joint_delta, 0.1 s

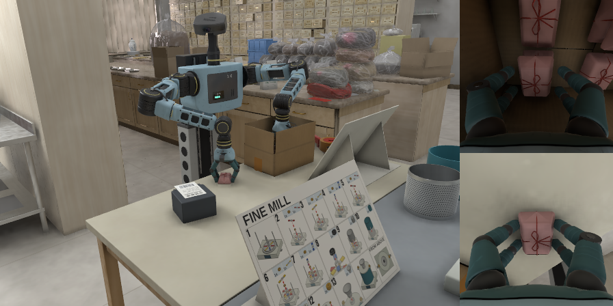R joints 84 64 -103 107 -98 73 2, 444 -292 815, 0 0 -100, -74 -67 0, 48, tips 19 -31 131, 19 33 131, -19 33 131, -19 -31 131. L joints 99 23 -112 97 -80 75 -22, 436 68 860, -8 6 -99, -3 -100 -6, 64, tips 19 40 131, 19 -41 131, -19 -40 131, -19 40 131. Torso joints 662. Base. Camera 1489 -1193 1396, -71 63 -33, 67 74 -3

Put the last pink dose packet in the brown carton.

R502501501504501503502485t500507499i500487498m500487498r500512498 L547512538509544554493499t500500500i500500500r500500500 B500500500
